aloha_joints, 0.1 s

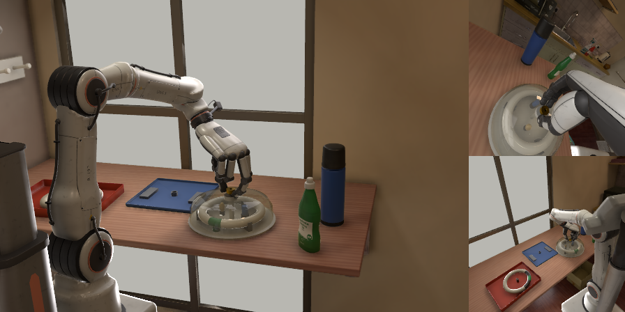R joints 3 3 105 -67 98 78, 508 -154 870, -1 1 -100, -21 -98 0, 27, tips 21 40 176, 33 86 178, 10 91 179, -15 60 81, -32 59 73. Torso joints 278. Base. Camera -749 -806 1433, 85 43 -31, 44 -90 -3
[0.046, 0.046, 1.834, -1.162, 1.717, 1.359, 0.20, 0.021, 0.040, 0.176, 0.033, 0.086, 0.178, 0.010, 0.091, 0.179, -0.015, 0.060, 0.081, -0.032, 0.059, 0.073, 0.278, 0.000, 0.000, 0.000]

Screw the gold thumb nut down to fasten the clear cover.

[0.076, -0.118, 2.010, -1.058, 1.345, 1.152, 0.25, 0.021, 0.037, 0.176, 0.034, 0.092, 0.178, 0.010, 0.094, 0.178, -0.015, 0.058, 0.087, -0.030, 0.057, 0.080, 0.278, 0.000, 0.000, 0.000]
